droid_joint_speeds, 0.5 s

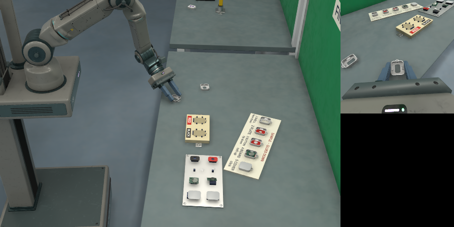R joints -2 53 21 117 -110 64 -20, 586 14 18, 55 -58 -60, -72 -69 0, 36. Torso joints 524. Camera 493 -1566 1101, 4 80 -60, 100 -5 0

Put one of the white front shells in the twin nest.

[0.08, -0.15, 0.05, 0.07, -0.01, -0.04, -0.10, 0.70, 0.003]
